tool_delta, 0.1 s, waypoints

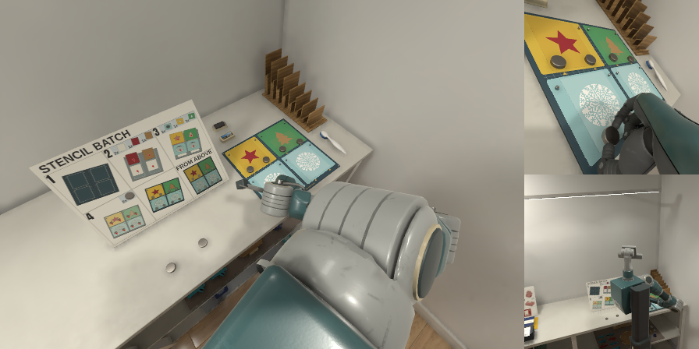R 57 645 327, 0 100 0, 37 0 93, 13, tips 17 27 106, 17 65 108, 6 45 64, -11 42 57, -22 41 52. Base. Head -49 57. Camera 673, 0 84 54, 100 0 0

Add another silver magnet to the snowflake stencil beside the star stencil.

R500500501500500500496t500502499i500497498m500500500r500500500l500500500 B500499500 E498500
